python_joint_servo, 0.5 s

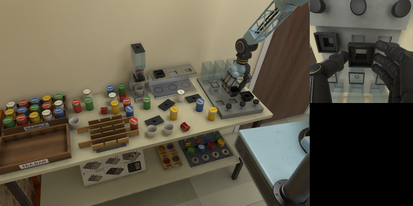R joints 17 52 14 103 -25 28 -78, 711 -74 107, 0 -1 -100, -4 100 -1, 53, tips 0 -39 176, 30 37 178, 0 37 178, -30 37 178. Torso joints 609. Base. Camera -281 600 962, 73 -15 -66, -19 -98 1
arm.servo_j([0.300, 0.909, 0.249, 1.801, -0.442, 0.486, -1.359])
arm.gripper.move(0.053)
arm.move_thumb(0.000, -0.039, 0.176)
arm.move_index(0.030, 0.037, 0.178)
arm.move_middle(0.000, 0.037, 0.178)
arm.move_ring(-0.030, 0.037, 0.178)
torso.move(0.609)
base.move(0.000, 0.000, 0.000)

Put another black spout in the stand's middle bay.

arm.servo_j([0.184, 0.898, 0.295, 1.667, -0.399, 0.639, -1.298])
arm.gripper.move(0.039)
arm.move_thumb(0.000, -0.029, 0.174)
arm.move_index(0.030, 0.031, 0.177)
arm.move_middle(0.000, 0.031, 0.177)
arm.move_ring(-0.030, 0.031, 0.177)
